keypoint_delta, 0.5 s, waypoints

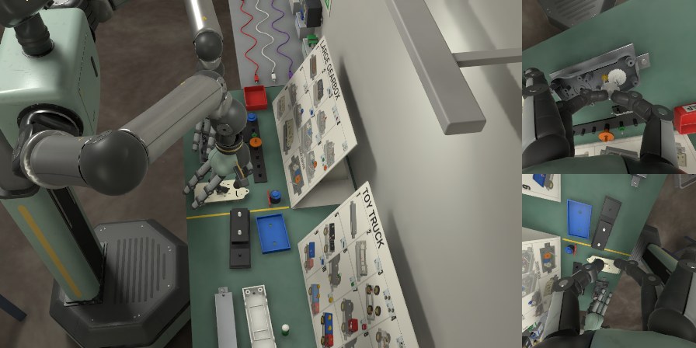R -75 1012 731, -3 100 -1, -89 -3 -46, 14, tips 0 -16 145, 23 102 130, 0 15 146, -23 102 129. L -150 1201 1077, -4 100 -4, 29 5 95, 3, tips 0 12 129, 23 -95 135, 0 -8 131, -23 -100 132. Base. Camera 1251, 0 80 60, 100 0 0

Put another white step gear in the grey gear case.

R500500500504500502496500498t500501500i500500500m500500500r500500500 L500501501499500495501501504t500499500i500496496m500501500r500499500 B500500500
